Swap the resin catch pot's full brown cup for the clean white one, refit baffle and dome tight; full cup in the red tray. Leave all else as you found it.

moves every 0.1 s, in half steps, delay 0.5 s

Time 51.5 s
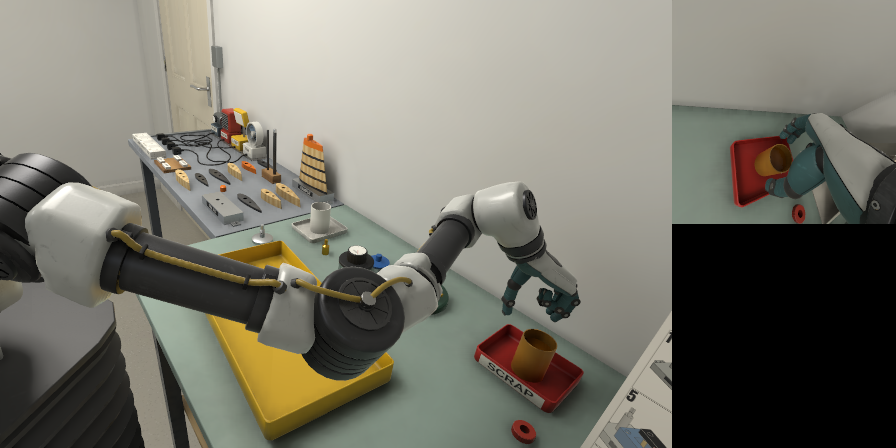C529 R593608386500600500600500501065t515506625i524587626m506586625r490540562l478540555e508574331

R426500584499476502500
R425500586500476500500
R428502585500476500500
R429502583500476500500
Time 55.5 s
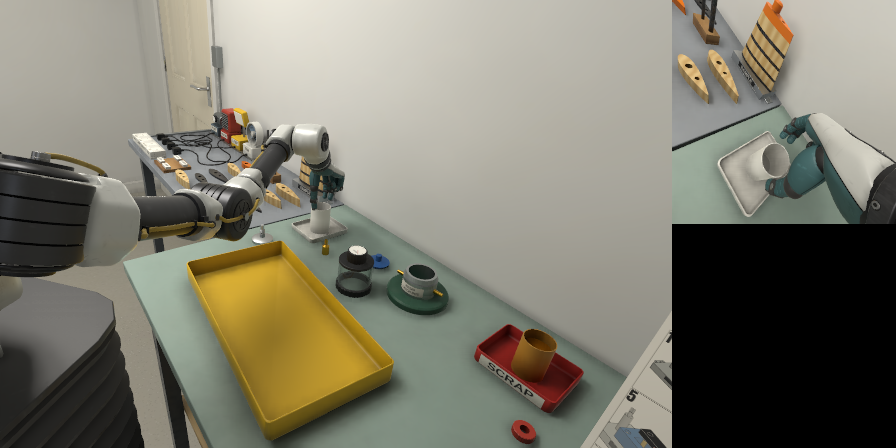C529 R498617499500600500542500591065t515506625i524587626m506586625r490540565l479539559e453583407

Rt500504500i500495500m500495500
Rt500499500i500495500m500501500
Rt500501500i500499500m500499500
R497494497t500506499i500498499m500498499r500500499l500500499
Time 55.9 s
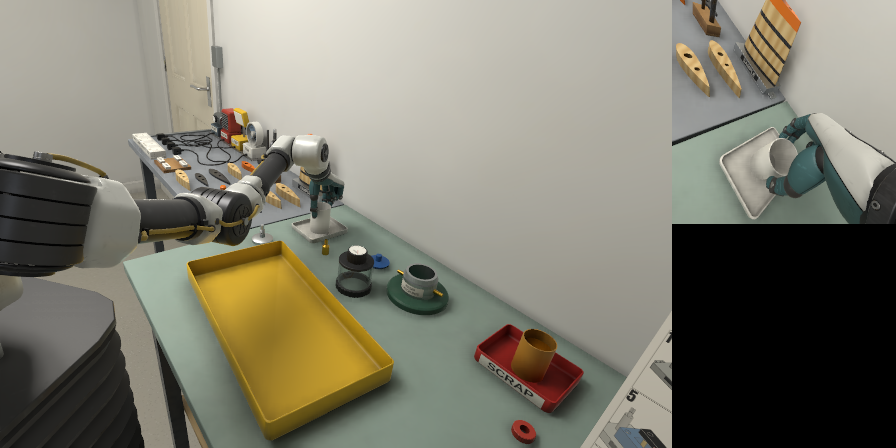C529 R499622499500600500542500591058t515510625i524583626m506582625r490540565l479539559e453584406

R497480497t501512499i499497499m500495499r500500497l500500497
R499462496t501513499i499495499m500495499l501500497
R508442488i499493500m500493499r500500497
R518434472r500500497l501501497
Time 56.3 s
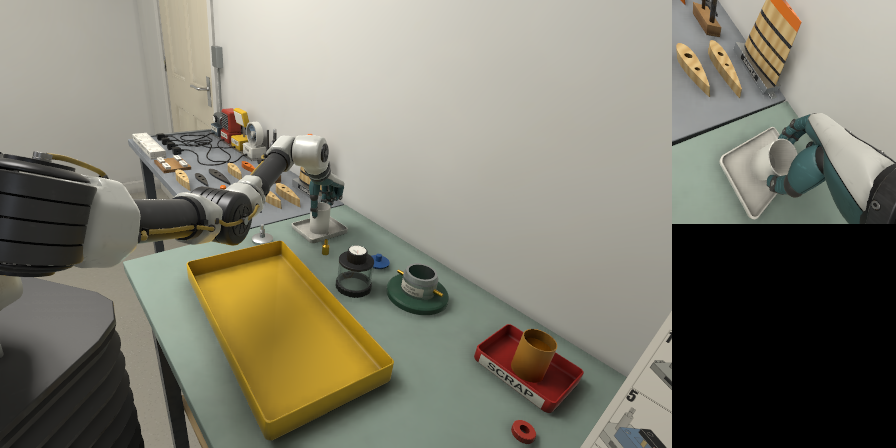C529 R498622499500600500542500591052t515511625i524578626m506578625r490540565l479539559e453584406

R537442449
R553458432t500512499r500500497
R563474422i500494499r500500497l500500498
R565482417
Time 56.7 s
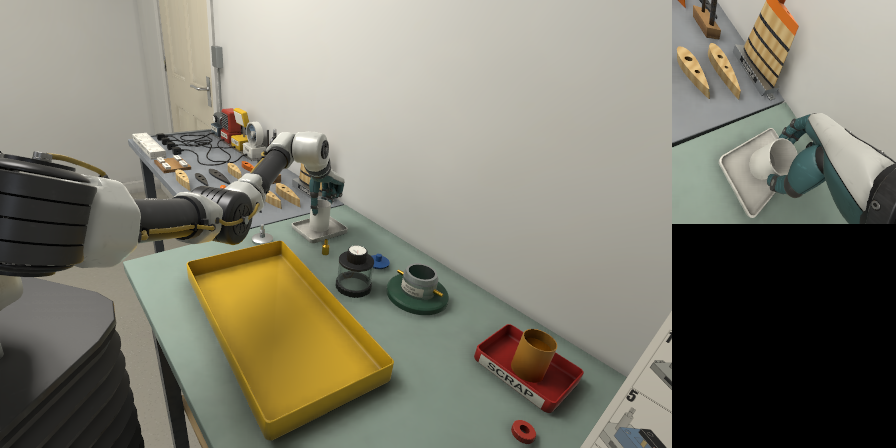C529 R499619499500600500542500591050t515513624i523579625m506578625r490540563l479539557e453584406

R562488418
R565486417r499501499l500501499
R565486417
R564486419
